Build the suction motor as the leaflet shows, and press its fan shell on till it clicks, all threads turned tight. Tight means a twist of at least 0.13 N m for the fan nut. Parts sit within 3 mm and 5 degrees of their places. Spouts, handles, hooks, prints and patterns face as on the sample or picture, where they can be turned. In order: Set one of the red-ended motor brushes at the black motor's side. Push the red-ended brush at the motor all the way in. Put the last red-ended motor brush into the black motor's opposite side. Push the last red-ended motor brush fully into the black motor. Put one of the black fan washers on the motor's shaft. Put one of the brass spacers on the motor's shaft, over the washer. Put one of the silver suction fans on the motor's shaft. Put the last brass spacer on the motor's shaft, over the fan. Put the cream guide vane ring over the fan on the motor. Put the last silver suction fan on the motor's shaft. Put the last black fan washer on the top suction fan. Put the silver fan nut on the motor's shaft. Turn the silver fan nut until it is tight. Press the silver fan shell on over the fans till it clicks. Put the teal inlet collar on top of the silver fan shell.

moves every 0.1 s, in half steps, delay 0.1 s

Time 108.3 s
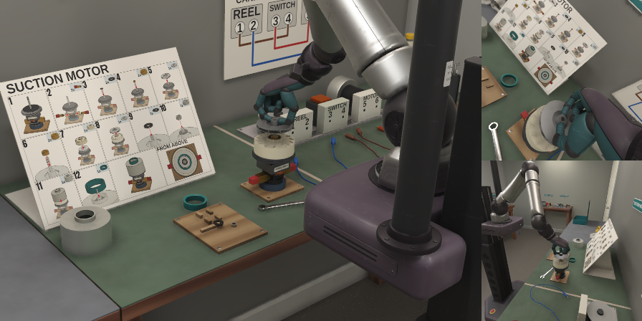C525 R519657642497600501415497553006t517531606i518561608m506543568r490541560l478541554e527545570

R503534500t500501500
R501522498499500502500t500501500i500499500
Rt500499500i500501500
Rt500497500i500503500
R501498498500500500500t499494500i499505500
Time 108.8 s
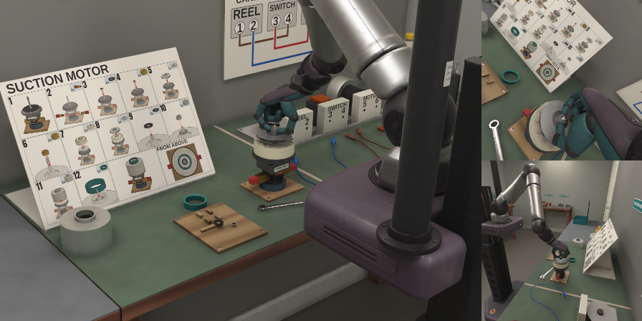C525 R519663642497600500415497553007t517531607i518561608m506543568r490541560l478541554e526548573

Ri499504500
hold
hold
Rt501501500i500501500m500500501r500500501l500500501
Rm500500504r500500502l500500502
Ri500501500m500500505r500499504
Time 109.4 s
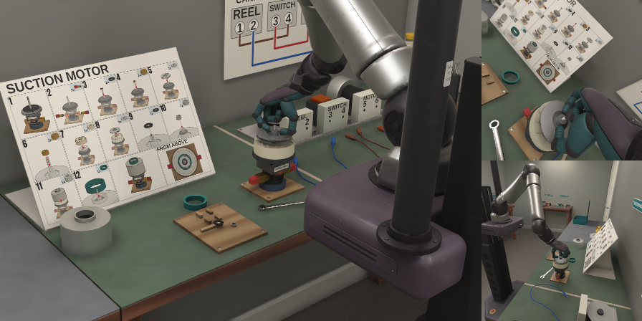C525 R519663642497600500415498553015t517526607i517567608m506543568r490541560l478541554e526548573

Rm500500504r500499504l500500502
Ri500501500m500500503
Rr500500502l500500502
Rl501498503
hold
Rl500499501
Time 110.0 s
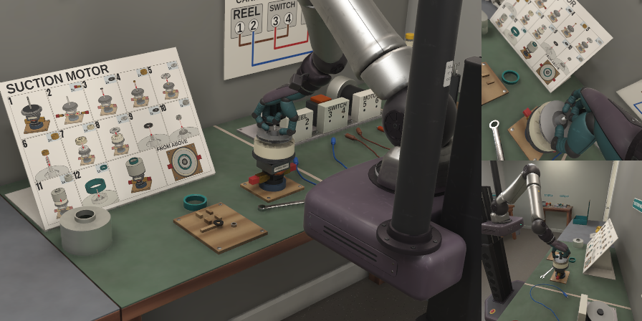C525 R519663642497600500415498553014t517526607i517568608m506543574r490540565l478540558e526548573

R501496498
R501476498
R499458492500502500500t500498500i500502500
R481464462500508500500
R457486428500516500500
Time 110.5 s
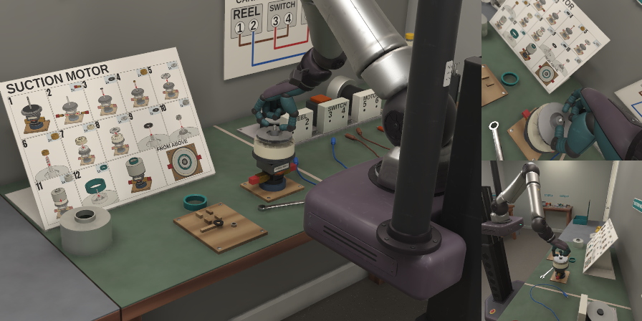C525 R518659642497600500415498553016t517525606i517569608m506543574r490540566l478539559e526547571

R436512399500524497500
R426530384500528497500e459472420
R425538375500528497500e450482418
R426544371500528497500e441494413
R427544372500530497500e433504407
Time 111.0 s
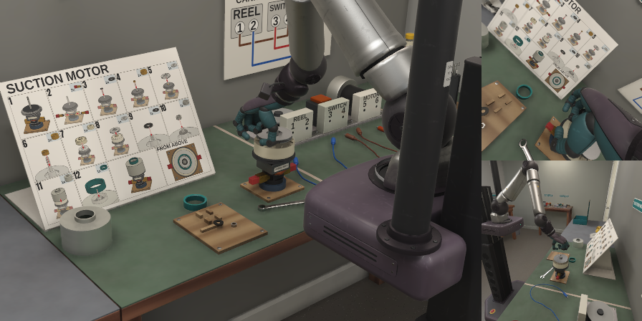C525 R505662622498600500425498566017t517524607i517570608m506543574r490540566l478539559e521540558

R429546373500530497500e425516395
R432552379498532499500e415534385
R435560388498532499500e408554380
R451580413498532499500
R467596441500532497500
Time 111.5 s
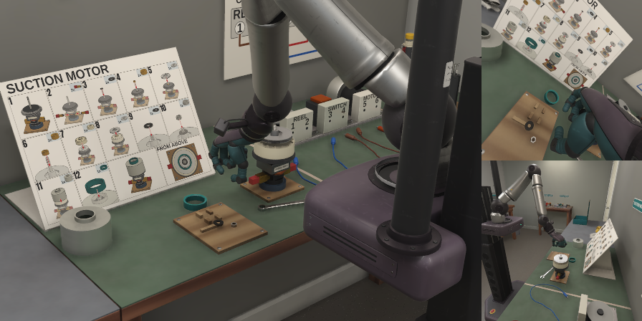C525 R491673598499600500440500580017t517524607i517570608m506543574r490540566l478539559e506544537

R483594469501528498500
R494580488500522500500
R498550496500514500500
R501526498
hold
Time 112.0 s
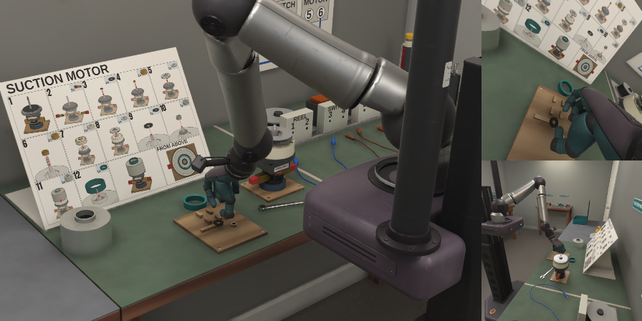C525 R488688593500600500454501589017t517524607i517570608m506543574r490540566l478539559e491561527

hold
R503500500
hold
R503500500
R504510501
R504520501500500503500
R504526501
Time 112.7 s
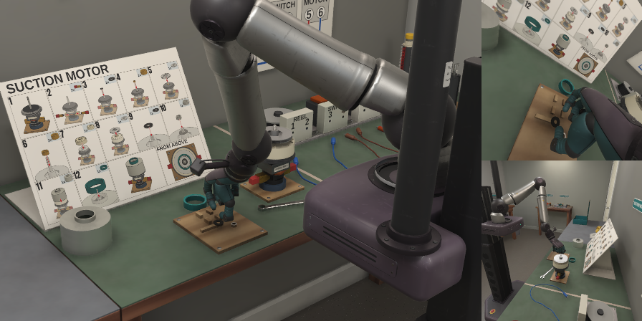C525 R488689593501600500455501589017t517524607i517570608m506543574r490540566l478539559e490562526

R504526501
R503522500
R503518500
R503512500
hold
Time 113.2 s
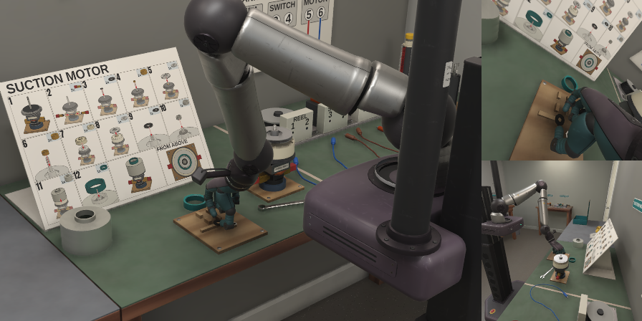C525 R488694593500600500455500589017t517524607i517570608m506543574r490540566l478539559e488568527

hold
Rt500505500i500495500
hold
Ri500495500
Ri501494500
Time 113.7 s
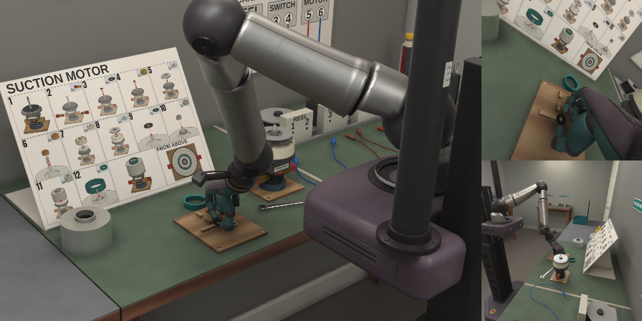C525 R488695593500600500455500589012t517528607i517566608m506543574r490540566l478539559e488569527

Rt500501500
Rt501502500i501494500
Rt500499499i500499499
Rt500501499i500497498m500500499r500500499l501500499
Rt500503498i500497497m500500497r500500497l501500497
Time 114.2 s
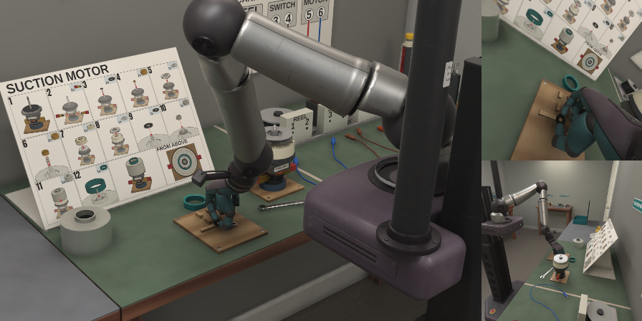C525 R488695593500600500455500589008t518529607i518561609m506543574r490540566l478539559e488569527

Rt500504499i500496499
Ri501496499m500500497r500500497
Rm500500497r500500497l500500498
Ri501495498m500500497l500501498
Rm500500497r500500497l500501498
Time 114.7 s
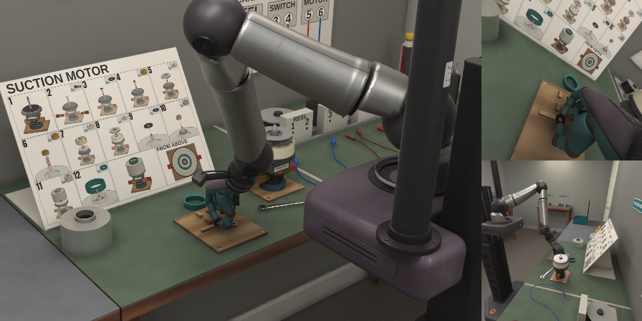C525 R488695593500600500455500589007t518530607i518562608m506543570r490540562l479539556e488568527

hold
R502498501m500500497r500501498l500501498
R502482501
R503458502500498500500e517462495
R508426509500494500500m500501499r499501499
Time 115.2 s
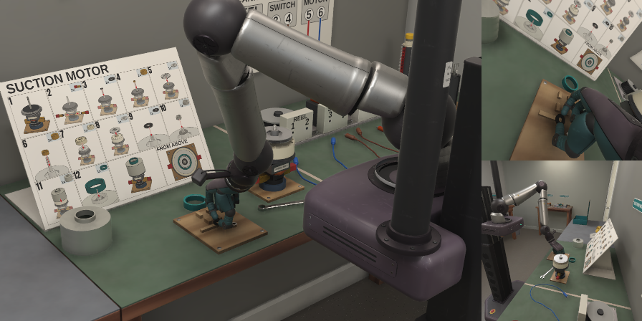C525 R488694593500600500455500589007t518530607i518562608m506543565r491541558l478541553e488568527

R515402520500492500500
R529394541500490500500
R542396560500490500500
R556410582500492500500
R561422594500492500500
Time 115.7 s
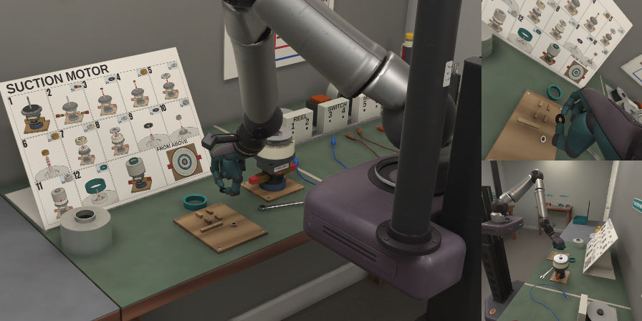C525 R492676599500600500450500586008t518530607i518562608m506544564r490541558l478541553e499550533

R568432601e598440592
R570436603500494500500e602448587
R571438604500494500500e605454580
R570438605500494500500
R570438605500494500500
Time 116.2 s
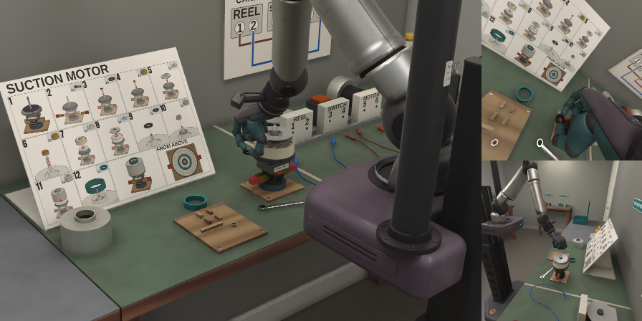C525 R503664617500600500446500584008t518530607i518562608m506544564r490541558l478541553e518537550

R570440605502494501500e589480555
R568446601502492501500
R561460591500490500500
R545488563501488498500
R528514535501488498500
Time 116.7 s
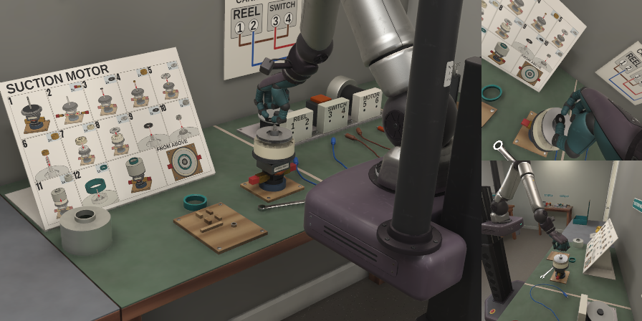C525 R517653639499600500442500581008t518530607i518562608m506544564r490541558l478541553e535534561

R513524513
hold
R503506500500498500500
hold
hold
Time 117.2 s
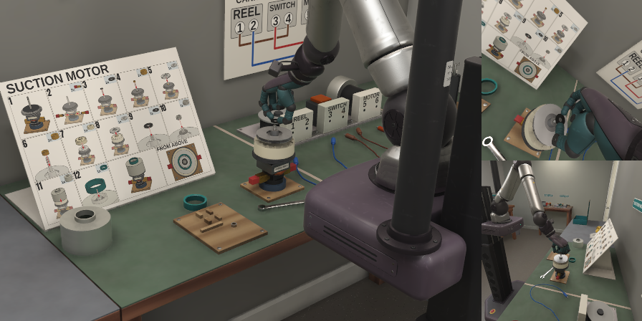C525 R519656642500600500438500579008t518530607i518562608m506544564r490541558l478541553e536536566

hold
R500506497497500500500
R500512497
R500516497497500500500
R500514500
hold
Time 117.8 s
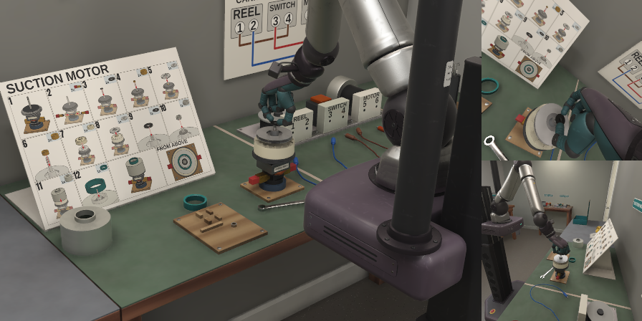C525 R519657642500600499438501579008t518530607i518562608m506544564r490541558l478541553e536537567

R501504498
hold
hold
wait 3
R501504498
R501508498
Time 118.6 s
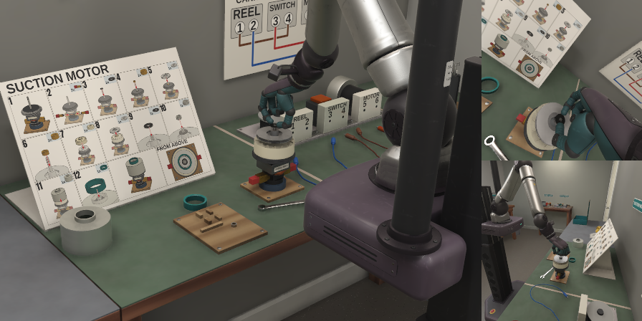C525 R519658642500600498438501579008t518530607i518562608m506544564r490541558l478541553e535538568

R501512498499500502500
R500512500i501496498r500501500
Rt500501499i500499499
R501504498t500499500i500501500r500499500
Rt500496501i500503500r500499500
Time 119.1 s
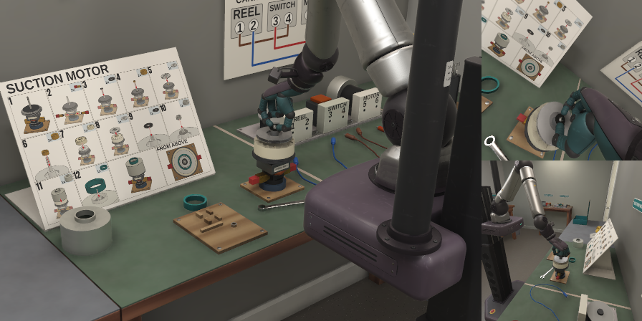C525 R519660642499600498438501579008t518530607i518562608m506544564r490542558l478541553e535539569

Rt499494501i499506500
Rt499494500i499508500m500499504r500500503l500498502
Ri499505500m500500506r500499504l501498503
Rt500499499m500500506l501498503
Rm500500506r500500502l500500504
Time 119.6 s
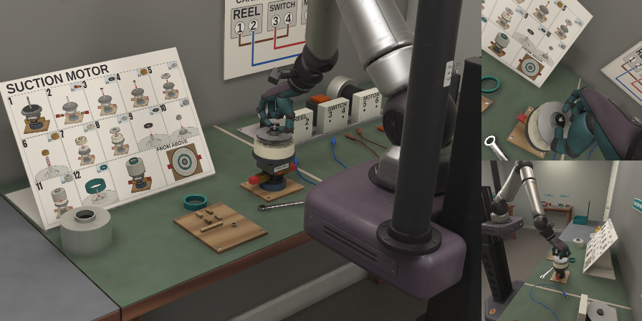C525 R519661642499600498438501579018t517524607i517569608m506544568r490540560l478539554e535539570

Rr500500502
Rr500500502l500501503
Rm500500501r500500502l501500502
Rr500500502
Rr500500502
hold
Rr500500501
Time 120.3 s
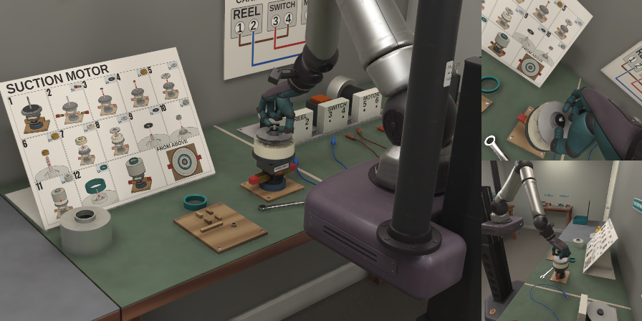C525 R519661642499600498438501579018t517524607i517570608m506544574r490540565l479539559e535539570

hold
R501496498
R501478498500496500500
R499460494500488500500t501505500i501495500
R492456478500468500500t500503499i500497499
R484468459500448500500t500504500i500496500
R476496440500432500500t500500499i500498499
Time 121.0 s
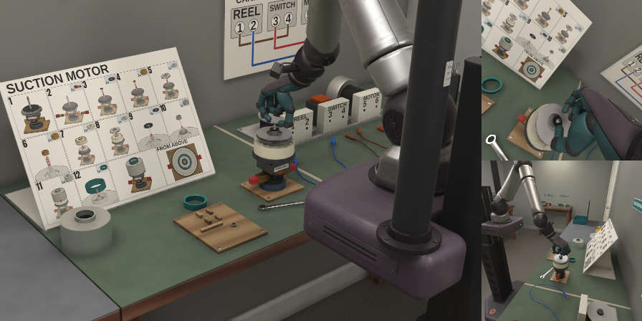C525 R519656641499600498434501575013t517527607i517566608m506544574r490540566l479539559e536537567

R470518431500424500500t500502499i501496498m500500497r500500498l500500498
R467534426502422501500t500498500i500499500m500500501r500500501l500500501
R465538424502420501500t500501500i500497500m500500499r500500499l500500499
R465540424500420503500t500500501i500500501m500500502r500500501l500500501
R464540423499418502500t500503499i500498499m500500499r500501499l500500499
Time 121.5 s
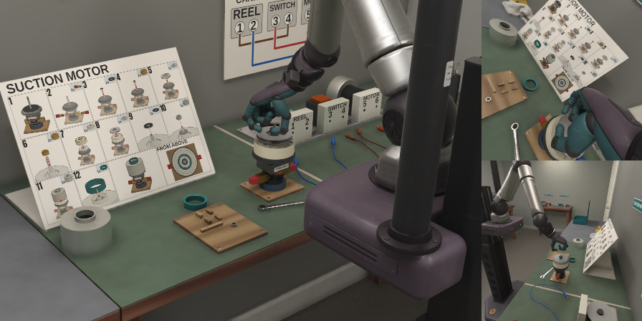C525 R513659629501600499406501534011t517527606i518564607m506543573r490540566l479539559e538538569

R466542423499418502500t500501500i500502500m500500501r500500501l500500501
R465542422500418500500
R466542423500420500500
R464540423499420502500
R466540423499420502500
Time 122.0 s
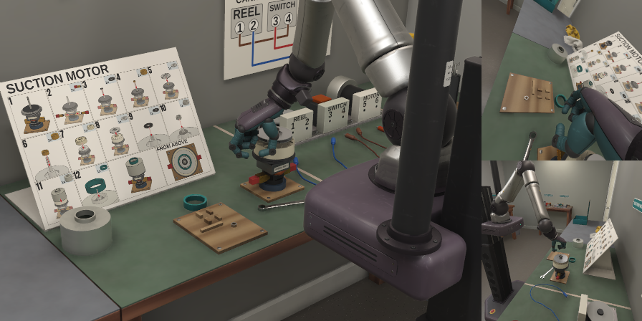C525 R506667615501600499401501485010t517529606i518565607m506543574r490540566l478539560e534544573

R465540424499420502500
R466544423499420502500e459536506
R467548426500420500500
R472562435500424500500
R477574449500432500500
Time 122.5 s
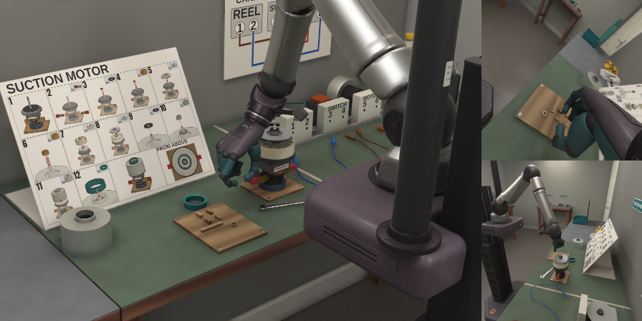C525 R498676599501600500427500431010t517529606i518565607m506543574r490540566l478539560e526550575

R487576467499450502500
R494568482499466502500
R501546493
hold
hold
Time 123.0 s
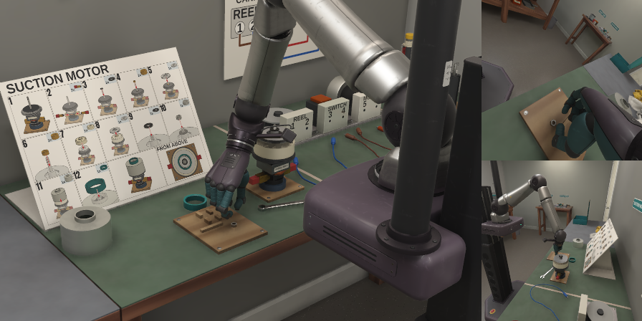C525 R495689592501600499455500411010t517529606i518565607m506543574r490540566l478539560e518562577

hold
hold
R502510501502500501500
R503520502
R504526501
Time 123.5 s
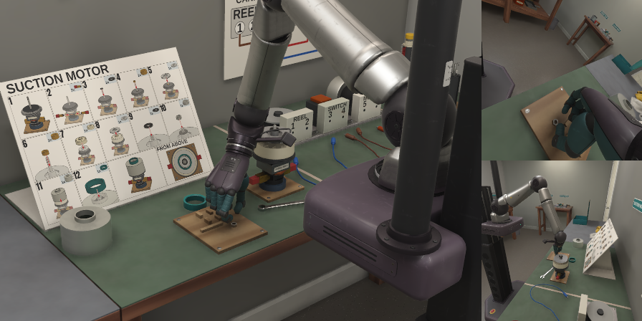C525 R495691592500600500456500410010t517529606i518565607m506543574r490540566l478539560e517563578

R504526501
R503524500
R503520500
R503514500
hold
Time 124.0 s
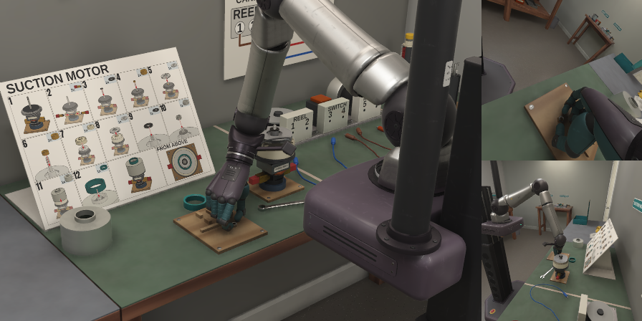C525 R495696593500600500456500410010t517529606i518565607m506543574r490540566l478539560e517567580

hold
Rt500504501i500496501
hold
Rt500504500i500496500
Ri500495500
Rt500502500
